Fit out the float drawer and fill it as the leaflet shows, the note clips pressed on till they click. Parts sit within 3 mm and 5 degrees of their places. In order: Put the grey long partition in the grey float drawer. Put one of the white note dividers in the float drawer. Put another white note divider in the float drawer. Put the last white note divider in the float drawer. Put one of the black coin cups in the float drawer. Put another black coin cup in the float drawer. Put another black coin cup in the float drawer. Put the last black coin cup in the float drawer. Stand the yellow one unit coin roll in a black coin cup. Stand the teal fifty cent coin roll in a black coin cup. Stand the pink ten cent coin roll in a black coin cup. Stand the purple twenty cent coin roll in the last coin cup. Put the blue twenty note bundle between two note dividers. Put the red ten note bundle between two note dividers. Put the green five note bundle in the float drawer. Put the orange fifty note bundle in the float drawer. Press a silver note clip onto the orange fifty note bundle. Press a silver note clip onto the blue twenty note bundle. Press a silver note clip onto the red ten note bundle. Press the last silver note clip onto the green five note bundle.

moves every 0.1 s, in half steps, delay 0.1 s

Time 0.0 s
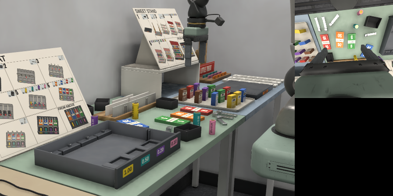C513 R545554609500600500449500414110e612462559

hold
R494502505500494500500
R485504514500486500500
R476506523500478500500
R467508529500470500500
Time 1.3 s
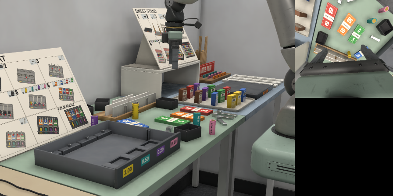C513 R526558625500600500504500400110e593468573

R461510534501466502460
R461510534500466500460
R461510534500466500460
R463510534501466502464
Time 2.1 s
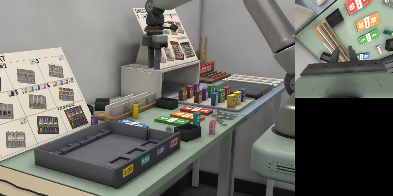C513 R508563642501600500558500419030e577480587

R464510535501466502500
R461510534500466500500
R464508531500468500500
R469508528500472500500
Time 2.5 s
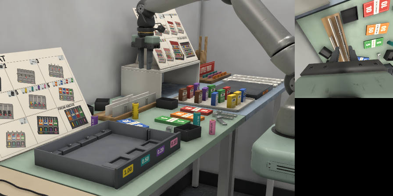C513 R499565649500600500578500437030e571488595

R477506522501478502500
R484506512501486502500
R492502506500494500500
R496500502500498500500
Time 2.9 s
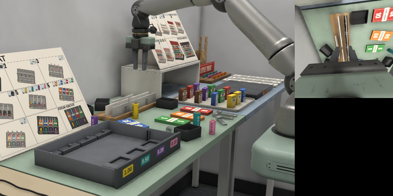C513 R495566653500600500586500449030e567495600

hold
hold
R499504498
R497520488
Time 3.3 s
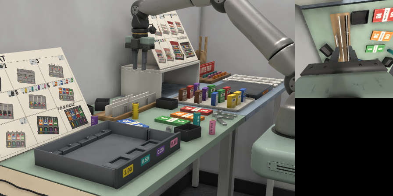C513 R494566653500600500586500449030e566495600

R495540476
R493560463
R493572457
R493572457
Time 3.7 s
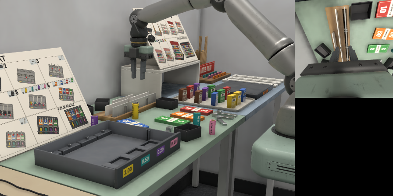C513 R493577647500600500586500449030e566495598

R493562463
R496546473
R497530484
R498514492
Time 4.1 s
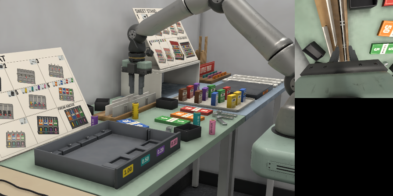C513 R492589640500600500586500449030e563495596

hold
hold
R500520500
R499542498
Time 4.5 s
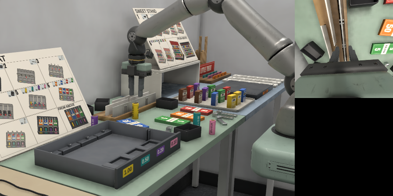C513 R492591639500600500586500449030e563496596

R499546498
R500536500
R500524500
R500512500
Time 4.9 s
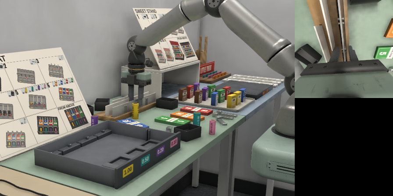C513 R492600639500600500586500449030e561499598

hold
hold
R500500500500500500470
hold
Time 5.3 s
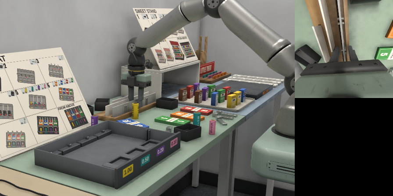C513 R492601639500600500586500449029e560500598

hold
hold
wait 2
R500486500
R500472500
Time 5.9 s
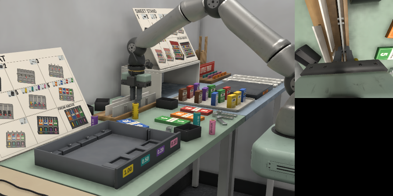C513 R492600639500600500586500449014e560500598

R500462500
R500458496
R498446477
R497436453
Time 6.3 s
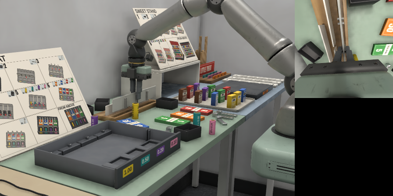C513 R492592638500600500586500449014e562496597

R496444427
R495460407
R492476397
R492484395
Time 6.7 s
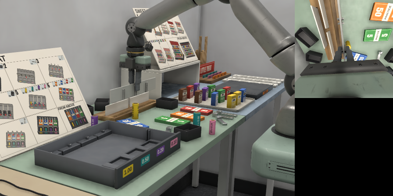C513 R490581621500600500586500449014e566488587

R492490395
R492492393
R493494394e502482450
R493496394
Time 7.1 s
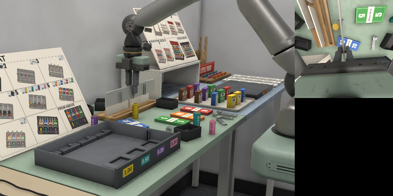C513 R489579597500600500586500449014e568482577

R493496394
R491496393
R492496393
R493496394
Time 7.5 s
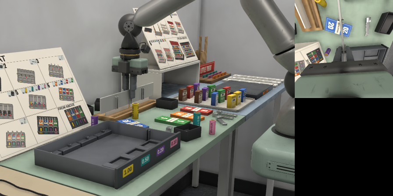C513 R487578573500600500586500449014e568479567

R492496395
R491496393
R493496394
R492496397
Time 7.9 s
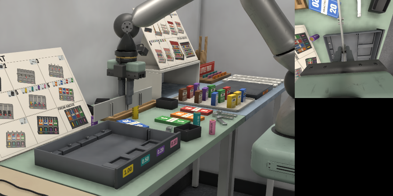C513 R485577549500600500586500449014e567479558

R492496406
R495498416
R495498440
R497498466
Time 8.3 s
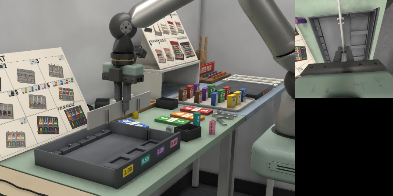C513 R484576529500600500586500449014e565481550

R499498485
hold
hold
hold
R498518487
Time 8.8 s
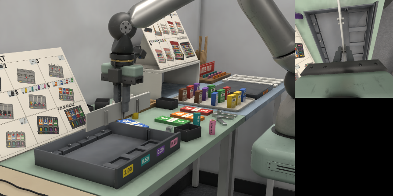C513 R484576526500600500586500449014e564481548

R498536472502500499500
R497546461504500498500
R498546459
R497538466502500499500
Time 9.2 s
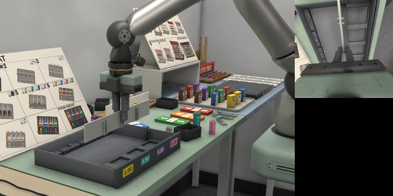C513 R484581522501600501586500449014e560484545

R498524479
R499512489
hold
hold
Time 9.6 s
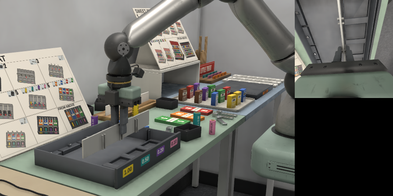C513 R483589515501600502586500449014e557487542

hold
R500500500
R500506500
R500510500
R499508498
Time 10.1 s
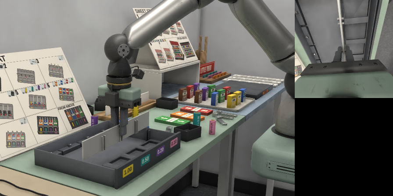C513 R483590515501600502586500449014e557488542

R499506498
R499508498
R500510500
R501510502498500501500
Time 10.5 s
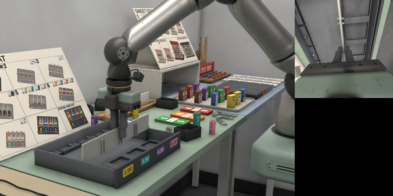C513 R483592515501600502586500449014e556488542

R501510502
R501510502498500501500
R500512500498500501500
R500512500
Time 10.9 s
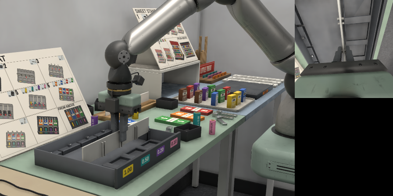C513 R483594515500600501586500449014e556489542

R500510500
R500510500
R500510500
R500510500
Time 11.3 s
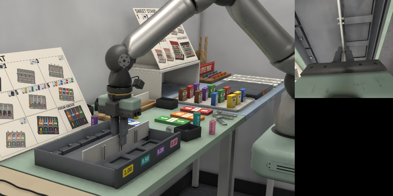C513 R483597515500600501586500449014e555490542

R500510500
R500510500
R500510500
R500512500
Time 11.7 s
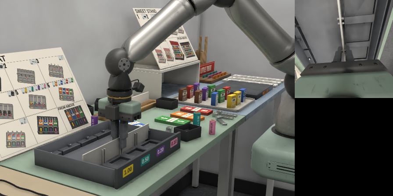C513 R483599515500600501586500449014e554491542

R500512500
R500508500
R500504500
hold
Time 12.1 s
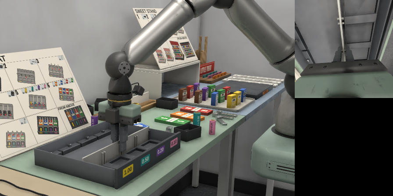C513 R483601515500600500586500449014e553492542

hold
R500502500500500500515
hold
hold
hold
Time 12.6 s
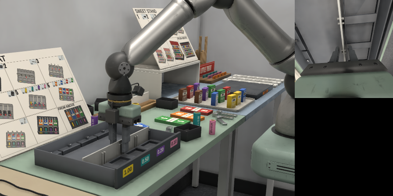C513 R483602515500600500586500449029e553492542

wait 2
R500474500
R502448504
R503436525
R504438549
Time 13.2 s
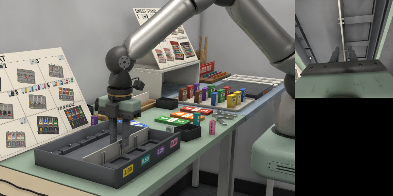C513 R483596515500600500586500449029e555489543

R505450575
R509466591e527476533
R509482600
R509490602
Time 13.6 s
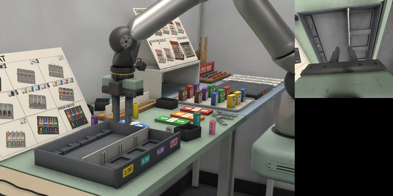C513 R485585531500600500586500449029e562483550

R508494603
R508496603
R508498605
R508500605
